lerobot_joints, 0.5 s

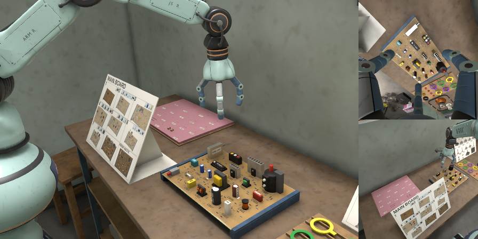R joints 23 44 68 3 63 43, 575 -243 242, 1 0 -100, 38 -92 0, 110, tips 0 -63 147, 55 32 147, -54 32 147. Torso joints 311. Base. Camera 5 -1006 626, 44 80 -40, 85 -52 -9
{"j1.pos": 23.1, "j2.pos": 44.3, "j3.pos": 68.1, "j4.pos": 2.7, "j5.pos": 62.5, "j6.pos": 43.4, "grip.pos": 77, "thumb_x.pos": 0.0, "thumb_y.pos": -62.7, "thumb_z.pos": 146.6, "index_x.pos": 54.6, "index_y.pos": 31.6, "index_z.pos": 146.8, "middle_x.pos": -54.4, "middle_y.pos": 31.6, "middle_z.pos": 146.6, "t1.pos": 311.2, "forward.pos": 0.0, "left.pos": 0.0, "turn_left.pos": 0.0}

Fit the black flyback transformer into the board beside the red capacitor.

{"done": true}
